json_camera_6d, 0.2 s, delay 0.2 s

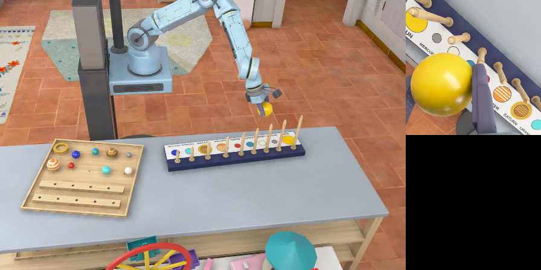R 235 -90 1591, 34 82 46, -43 57 -70, 57. Camera 1199, 5 -76 -65
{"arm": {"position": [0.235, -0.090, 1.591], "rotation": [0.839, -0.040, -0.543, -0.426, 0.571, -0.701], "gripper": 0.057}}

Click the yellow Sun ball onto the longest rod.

{"arm": {"position": [0.331, -0.115, 1.598], "rotation": [0.826, -0.031, -0.563, -0.452, 0.561, -0.694], "gripper": 0.047}}
